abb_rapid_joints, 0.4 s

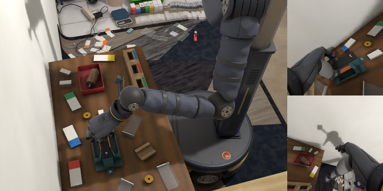R joints 98 18 -78 100 -117 97 -103, 542 6 403, 0 0 -100, 100 0 0, 96, tips 15 -12 123, 21 106 124, 4 106 125, -13 107 122, -28 104 102. L joints 3 25 16 106 22 -77 6, 498 428 93, 0 0 -100, -97 -24 0, 31, tips 15 -24 124, 24 -69 125, 6 -69 125, -10 -43 56, -22 -42 51. Torso joints 750. Camera 360 993 1029, 0 -62 -79, -100 1 -1
T_ROB_R: MoveAbsJ [98.3,17.8,-77.9,99.7,-116.6,96.7,-102.6], vmax, fine, tool0;
T_ROB_R: g_MoveTo 96.0;
T_ROB_R: Set_thumb [14.9,-12.0,123.1];
T_ROB_R: Set_index [21.1,105.6,124.2];
T_ROB_R: Set_middle [3.9,106.3,125.3];
T_ROB_R: Set_ring [-12.6,106.7,121.6];
T_ROB_R: Set_little [-28.2,104.3,102.2];
T_ROB_L: MoveAbsJ [3.3,24.7,16.1,105.5,21.5,-77.1,5.6], vmax, fine, tool0;
T_ROB_L: g_MoveTo 30.8;
T_ROB_L: Set_thumb [15.0,-23.6,124.4];
T_ROB_L: Set_index [23.9,-69.3,125.4];
T_ROB_L: Set_middle [6.4,-69.4,125.4];
T_ROB_L: Set_ring [-10.0,-43.3,55.8];
T_ROB_L: Set_little [-21.8,-41.8,51.0];
Set_torso [749.8];

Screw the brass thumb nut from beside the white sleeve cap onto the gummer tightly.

T_ROB_L: MoveAbsJ [5.3,24.9,15.3,107.7,20.7,-81.0,7.4], vmax, fine, tool0;
T_ROB_L: g_MoveTo 36.6;
T_ROB_L: Set_thumb [15.0,-20.5,124.4];
T_ROB_L: Set_index [23.9,-72.3,125.4];
T_ROB_L: Set_middle [6.4,-72.4,125.4];
T_ROB_L: Set_ring [-9.8,-39.0,62.2];
T_ROB_L: Set_little [-22.0,-40.4,55.9];
